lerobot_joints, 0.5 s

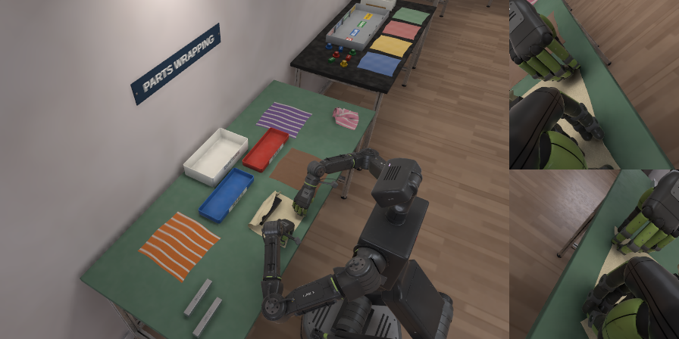R joints 55 48 -60 113 90 -69 -35, 386 -100 12, 0 2 -100, 0 100 2, 0, tips 15 51 117, 22 55 123, 4 55 123, -13 55 122, -28 57 109. L joints 56 42 -61 112 86 -71 -30, 391 71 15, 0 0 -100, 0 100 0, 32, tips 15 -19 125, 21 -63 125, 4 -70 125, -13 -51 122, -28 -56 109. Torso joints 343. Base. Camera 30 890 1407, 37 -58 -73, -85 -53 -1
{"right_j1.pos": 54.6, "right_j2.pos": 47.7, "right_j3.pos": -60.2, "right_j4.pos": 113.5, "right_j5.pos": 90.1, "right_j6.pos": -68.6, "right_j7.pos": -34.6, "right_grip.pos": 0, "right_thumb_x.pos": 15.1, "right_thumb_y.pos": 51.3, "right_thumb_z.pos": 117.4, "right_index_x.pos": 21.6, "right_index_y.pos": 54.9, "right_index_z.pos": 123.1, "right_middle_x.pos": 3.8, "right_middle_y.pos": 54.9, "right_middle_z.pos": 123.2, "right_ring_x.pos": -12.5, "right_ring_y.pos": 54.8, "right_ring_z.pos": 121.6, "right_little_x.pos": -27.9, "right_little_y.pos": 56.8, "right_little_z.pos": 109.4, "left_j1.pos": 55.9, "left_j2.pos": 41.9, "left_j3.pos": -60.8, "left_j4.pos": 111.9, "left_j5.pos": 86.5, "left_j6.pos": -70.5, "left_j7.pos": -30.1, "left_grip.pos": 33, "left_thumb_x.pos": 14.8, "left_thumb_y.pos": -19.2, "left_thumb_z.pos": 124.5, "left_index_x.pos": 20.6, "left_index_y.pos": -62.6, "left_index_z.pos": 125.5, "left_middle_x.pos": 4.4, "left_middle_y.pos": -70.1, "left_middle_z.pos": 124.9, "left_ring_x.pos": -12.5, "left_ring_y.pos": -50.5, "left_ring_z.pos": 122.0, "left_little_x.pos": -27.6, "left_little_y.pos": -55.9, "left_little_z.pos": 109.4, "t1.pos": 343.2, "forward.pos": 0.0, "left.pos": 0.0, "turn_left.pos": 0.0}

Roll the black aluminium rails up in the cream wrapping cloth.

{"right_j1.pos": 54.2, "right_j2.pos": 47.6, "right_j3.pos": -60.6, "right_j4.pos": 113.3, "right_j5.pos": 89.5, "right_j6.pos": -68.6, "right_j7.pos": -34.6, "right_grip.pos": 0, "right_thumb_x.pos": 18.4, "right_thumb_y.pos": 67.1, "right_thumb_z.pos": 109.7, "right_index_x.pos": 20.2, "right_index_y.pos": 39.1, "right_index_z.pos": 117.7, "right_middle_x.pos": 4.4, "right_middle_y.pos": 48.6, "right_middle_z.pos": 121.4, "right_ring_x.pos": -12.5, "right_ring_y.pos": 53.3, "right_ring_z.pos": 121.6, "right_little_x.pos": -27.9, "right_little_y.pos": 55.3, "right_little_z.pos": 109.4, "left_j1.pos": 55.0, "left_j2.pos": 42.2, "left_j3.pos": -60.8, "left_j4.pos": 111.6, "left_j5.pos": 86.3, "left_j6.pos": -69.7, "left_j7.pos": -31.1, "left_grip.pos": 27, "left_thumb_x.pos": 15.1, "left_thumb_y.pos": -22.0, "left_thumb_z.pos": 124.3, "left_index_x.pos": 20.6, "left_index_y.pos": -52.3, "left_index_z.pos": 125.1, "left_middle_x.pos": 4.4, "left_middle_y.pos": -70.6, "left_middle_z.pos": 125.1, "left_ring_x.pos": -12.5, "left_ring_y.pos": -46.4, "left_ring_z.pos": 121.2, "left_little_x.pos": -27.7, "left_little_y.pos": -48.8, "left_little_z.pos": 109.5, "t1.pos": 342.7, "forward.pos": 0.1, "left.pos": 0.3, "turn_left.pos": 0.0}
